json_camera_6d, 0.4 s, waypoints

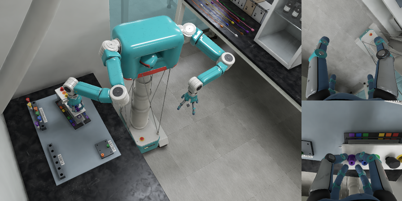R -461 46 1579, -9 61 79, 10 -78 62, 29, tips 0 -21 123, 21 0 123, 0 21 123, -21 0 123. L 248 31 1696, -9 61 79, -90 29 -33, 126, tips 0 73 123, 73 0 123, 0 -73 123, -73 0 123. Base. Camera 1483, 9 -61 -79
{"right": {"position": [-0.461, 0.046, 1.579], "rotation": [-0.991, -0.134, -0.005, 0.103, -0.780, 0.617], "gripper": 0.029, "thumb": [0.000, -0.021, 0.123], "index": [0.021, 0.000, 0.123], "middle": [0.000, 0.021, 0.123], "ring": [-0.021, 0.000, 0.123]}, "left": {"position": [0.248, 0.031, 1.696], "rotation": [0.434, 0.738, -0.517, -0.896, 0.295, -0.332], "gripper": 0.126, "thumb": [0.000, 0.073, 0.123], "index": [0.073, 0.000, 0.123], "middle": [0.000, -0.073, 0.123], "ring": [-0.073, 0.000, 0.123]}, "base": [0.000, 0.000, 0.000]}

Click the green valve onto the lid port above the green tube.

{"right": {"position": [-0.408, 0.080, 1.550], "rotation": [-0.986, -0.164, 0.019, 0.141, -0.774, 0.618], "gripper": 0.030, "thumb": [0.000, -0.022, 0.124], "index": [0.022, 0.000, 0.124], "middle": [0.000, 0.022, 0.124], "ring": [-0.021, 0.000, 0.123]}, "left": {"position": [0.249, 0.031, 1.696], "rotation": [0.434, 0.737, -0.517, -0.896, 0.295, -0.332], "gripper": 0.126, "thumb": [0.000, 0.073, 0.123], "index": [0.073, 0.000, 0.123], "middle": [0.000, -0.073, 0.123], "ring": [-0.073, 0.000, 0.123]}, "base": [0.000, 0.000, 0.000]}
